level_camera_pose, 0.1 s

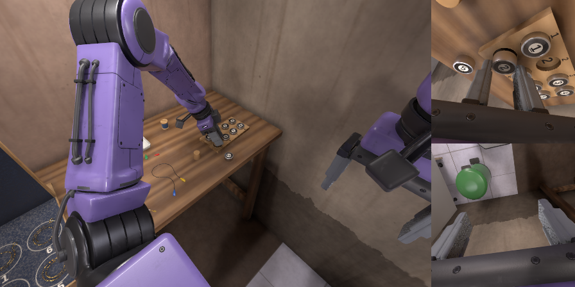R 211 262 144, 0 100 0, -67 0 74, 94. L 11 525 549, 42 91 0, 0 0 100, 32. Camera 1386, 0 71 71, 100 0 0
R553565286500600500433500574094 L503631387542591500500500600032

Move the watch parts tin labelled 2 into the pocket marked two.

L503627390542591500500500600029
